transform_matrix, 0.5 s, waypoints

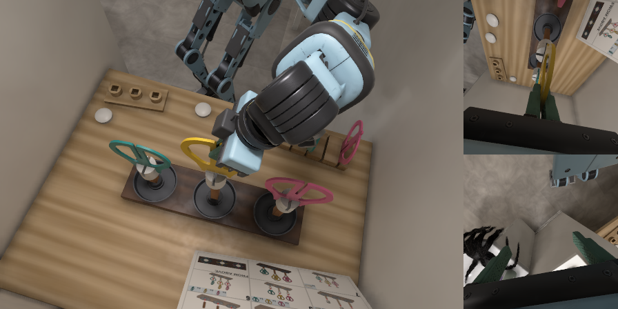R 255 -338 399, 0 0 -100, 0 100 0, 110. L 547 545 368, 21 -35 -91, 86 51 1, 4. Base. Camera 692 680 834, -31 -23 -92, -71 70 7
right matrix: -1.000 0.001 0.000 0.255 0.001 1.000 0.000 -0.338 0.000 0.000 -1.000 0.399; gripper: 0.110
left matrix: -0.461 0.861 0.214 0.547 0.786 0.508 -0.353 0.545 -0.412 0.006 -0.911 0.368; gripper: 0.004
base: 0.000 0.000 0.000

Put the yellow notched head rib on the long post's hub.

left matrix: -0.461 0.861 0.215 0.547 0.785 0.509 -0.353 0.545 -0.413 0.006 -0.911 0.356; gripper: 0.000
